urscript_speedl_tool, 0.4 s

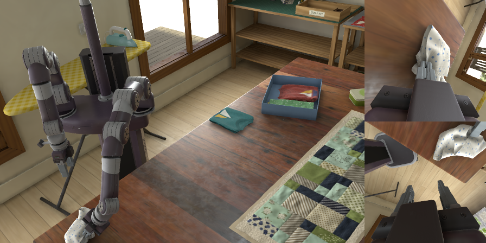R -586 1012 1183, 0 100 -1, -4 -1 -100, 60. L -492 1181 971, -59 80 11, -70 -57 44, 3. Base. Camera 1214, -5 56 83, 100 9 0

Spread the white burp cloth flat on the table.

speedl(in_tool([0.000, 0.000, 0.000, 0.00, 0.00, 0.00]), a=5) # right
rq_move(93) # right
speedl(in_tool([0.004, 0.007, -0.013, 0.08, -0.03, 0.00]), a=5) # left
rq_move(240) # left
set_base([0.000, 0.000, 0.000])
